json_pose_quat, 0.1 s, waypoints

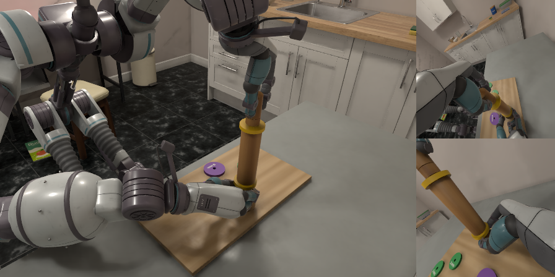R 825 -21 884, -15 87 -46, 98 17 1, 11, tips 24 36 153, 24 79 155, 9 56 79. L 825 -14 1109, -1 1 -100, 35 -94 -1, 19, tips 21 -36 153, 34 -77 155, 9 -75 154. Camera 1158 -514 1411, -56 62 -55, 73 68 2
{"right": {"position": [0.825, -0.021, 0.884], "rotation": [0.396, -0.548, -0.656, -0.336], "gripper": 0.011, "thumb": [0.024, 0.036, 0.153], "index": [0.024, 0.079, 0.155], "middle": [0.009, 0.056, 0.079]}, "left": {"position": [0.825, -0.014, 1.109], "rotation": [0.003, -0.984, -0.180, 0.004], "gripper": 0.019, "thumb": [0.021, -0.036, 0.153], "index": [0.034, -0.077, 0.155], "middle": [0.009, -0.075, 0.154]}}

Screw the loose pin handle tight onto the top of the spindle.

{"right": {"position": [0.824, -0.021, 0.885], "rotation": [0.396, -0.547, -0.656, -0.336], "gripper": 0.000, "thumb": [0.029, 0.066, 0.142], "index": [0.028, 0.050, 0.144]}, "left": {"position": [0.824, -0.012, 1.105], "rotation": [0.001, -0.974, 0.228, 0.006], "gripper": 0.005, "thumb": [0.024, -0.067, 0.142], "index": [0.031, -0.059, 0.149], "middle": [0.008, -0.062, 0.148]}}
